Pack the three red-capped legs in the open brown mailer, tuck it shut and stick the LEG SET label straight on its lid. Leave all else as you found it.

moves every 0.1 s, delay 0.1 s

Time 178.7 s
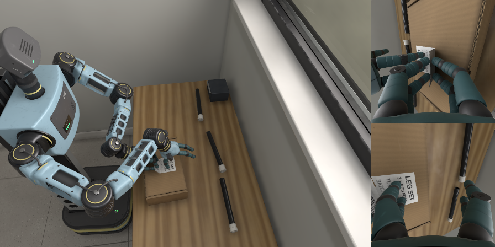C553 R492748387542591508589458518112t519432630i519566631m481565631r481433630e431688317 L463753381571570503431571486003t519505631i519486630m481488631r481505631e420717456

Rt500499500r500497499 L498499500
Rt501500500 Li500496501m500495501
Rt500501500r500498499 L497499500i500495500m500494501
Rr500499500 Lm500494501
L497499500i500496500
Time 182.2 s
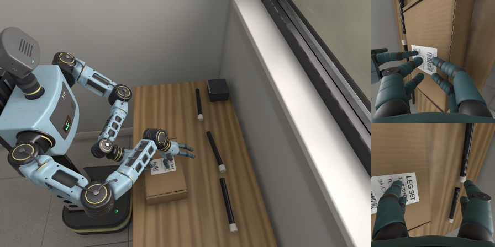C553 R491748387541591509589458518112t519434632i519566631m481565631r481434631e431688317 L454752379571570503431571486015t519504631i519473631m481474631r481504631e419718454

hold
Rt500500499
Rr500501500 L500501501
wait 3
Rr500500501
L500499500
hold
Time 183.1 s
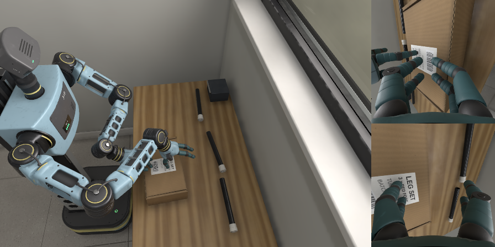C553 R491748387541591508589458518112t519434631i519566631m481565631r481434631e431688317 L454752379571570503431571486015t519504631i519473631m481474631r481504631e418718454

R500504499 L500499502t500511500i500509500m500508500r500513500
R497503499 L498497513499500502500t500524500i500497500m500497500r500526500
R494503498 L495495526499500503500t500525500i500492500m500492500r500527500
R490502497 L493492538498501505500t500518500
R485502496r500498499 L493490546498501506500e503499547
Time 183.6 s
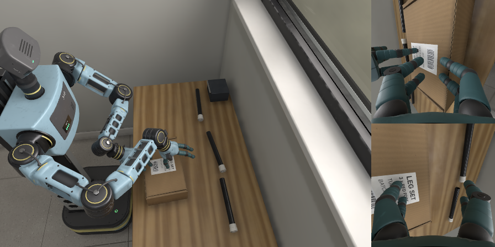C553 R491748387542591508589458518112t519434631i519566631m481565631r481436632e431688316 L453751382570571502430570486036t519524631i519473631m481473631r481524631e419718457

R481502496r500496498 L496487552498501506500r500508500e501496553
R478503496r500493497 L500484556498501506500i500499500r500504500e499492557
R477503496r500491496 L505480559498501505500r500501500
R476503496r500490496 L509477562498501505500
R476503496r500489496 L512475563497501505500
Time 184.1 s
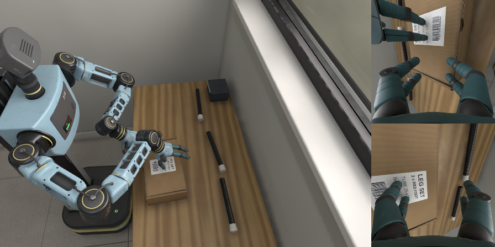C553 R484748385543590508588457518112t519434631i519566631m481565631r481440633e429688312 L452746402564577498424563485049t519533631i519467631m481467631r481534631e418717478

R476503495r500490496 L512475562497501505500
R478503495 L511478554498501504500e481481554
R480502495 L509482544e483483544
R484498495r500492497 L506488528499501501500e488487527
R489492495r500493497 L503493515
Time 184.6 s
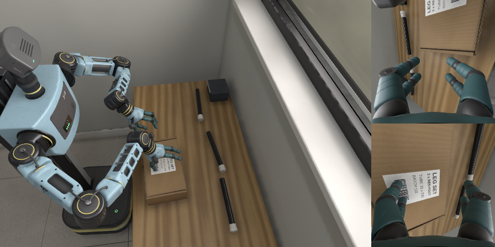C553 R476748384543590508588457518112t519434631i519566631m481565631r481434631e426688308 L456738424559580494420558484049t519533631i519467631m481467631r481534631e411711501

R496481491501500499500
R502471486502499499500r500502501
R510465476504498499500r500505502
R518464467505497499500
R525464458507497498500 L499500500
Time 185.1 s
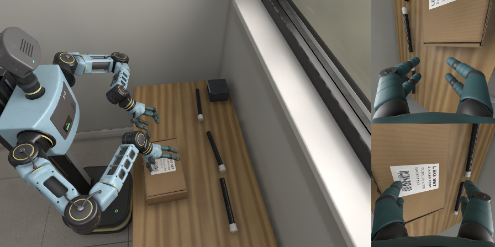C553 R476740378543589511588455518112t519434631i519566631m481565631r481431630e421684301 L457736428559580493420557484049t519533631i519467631m481467631r481534631e409709505

R529465453508496498500r500502501
R531466452509496497500
R529468454508496497500
R524474463507497498500
R517481473505498498500
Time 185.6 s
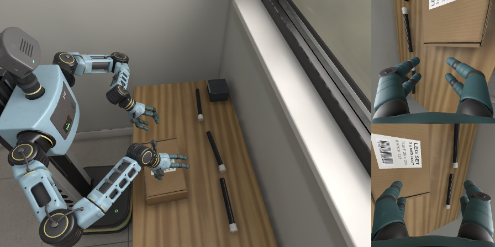C553 R486728363544587522586452518112t519434631i519566631m481565631r481434631e412681292 L457736428559580493420557484049t519533631i519467631m481467631r481534631e409709505

R510488485
R504494493
hold
hold
hold
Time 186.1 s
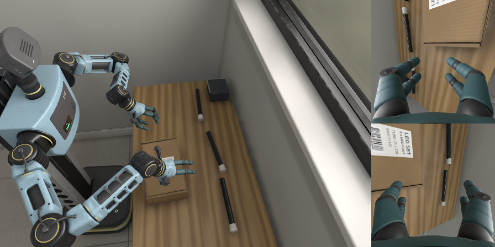C553 R491723356545585527585450517112t519434631i519566631m481565631r481434631e409681290 L457736428559580493420557484049t519533631i519467631m481467631r481534631e409709505

hold
hold
hold
hold
L498500501
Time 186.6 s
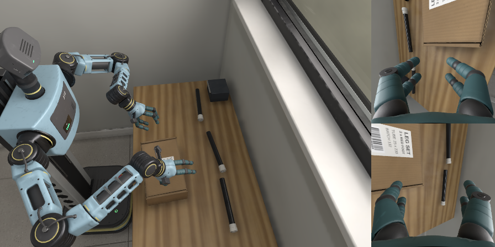C553 R491723356545585527585450517112t519434631i519566631m481565631r481434631e409681290 L457736428559580493420557484049t519533631i519467631m481467631r481534631e409709505

hold
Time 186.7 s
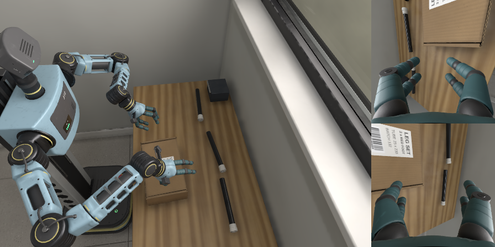C553 R491723356545585527585450517112t519434631i519566631m481565631r481434631e409681290 L457736428559580493420557484049t519533631i519467631m481467631r481534631e409709505

hold
hold
hold
hold
hold
hold
hold
L499499500
done
